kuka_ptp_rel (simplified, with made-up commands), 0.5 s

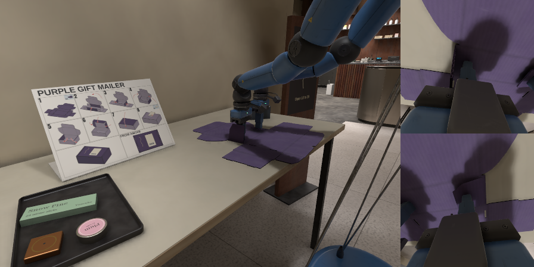R joints -12 24 55 2 -79 6, 553 -111 28, 0 3 -100, 9 -100 -3, 0. L joints -20 26 50 0 -76 25, 538 52 15, 0 0 -100, 9 -100 0, 0. Torso joints 780. Base. Camera -6 816 335, 69 -66 -31, -70 -71 -3

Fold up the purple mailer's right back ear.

R: PTP_REL {A1 -0.54, A2 1.80, A3 -5.40, A4 -1.01, A5 3.17, A6 0.78}
L: PTP_REL {A1 0.09, A2 0.48, A3 -0.94, A4 0.05, A5 0.35, A6 -0.10}
L: GRIP(0.1)
